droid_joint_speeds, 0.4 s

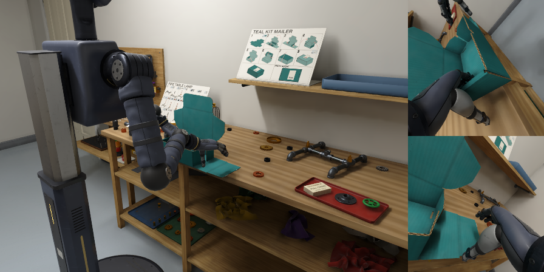R joints -9 23 -27 116 -34 -62 68, 468 -213 846, 38 -6 -92, 85 -36 38, 94, tips 15 -8 124, 21 101 125, 4 102 125, -13 102 122, -28 101 104. L joints 48 39 -79 88 64 -38 -40, 526 119 801, 27 12 -95, -17 98 8, 95, tips 15 8 124, 21 -104 124, 4 -101 125, -13 -102 122, -28 -100 105. Torso joints 776. Base. Camera -461 -1004 1381, 70 64 -33, 67 -74 -1

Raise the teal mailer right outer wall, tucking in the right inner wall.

[-0.30, -0.14, -0.07, -0.15, -0.87, 0.22, 0.48, 0.14, 0.000, 0.016, 0.000, 0.000, -0.018, 0.001, 0.000, -0.019, 0.000, 0.000, -0.016, 0.000, 0.000, -0.010, 0.005, 0.00, 0.00, 0.00, 0.01, 0.00, 0.00, 0.00, 0.17, 0.000, 0.000, 0.000, 0.000, 0.006, 0.001, 0.000, 0.000, 0.000, 0.000, 0.000, 0.000, 0.000, 0.000, 0.000, 0.000, 0.000, 0.000, 0.000]
